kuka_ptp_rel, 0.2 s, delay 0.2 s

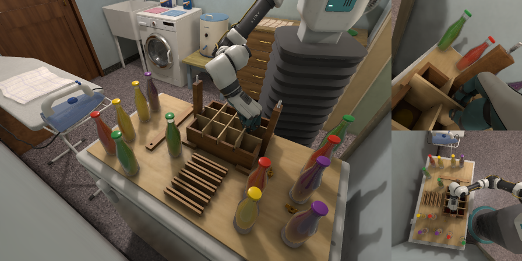R joints 8 37 110 72 -88 -51, 416 -275 964, 5 5 -100, 35 93 6, 0, tips 15 40 123, 23 53 125, 6 53 125, -10 43 56, -22 42 51. Torso joints 448. Base. Camera 922 -350 1425, -70 -15 -70, -18 98 -3

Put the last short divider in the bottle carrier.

PTP_REL {A1 -0.39, A2 0.52, A3 -0.48, A4 0.44, A5 0.62, A6 -0.63}
GRIP(0.2)
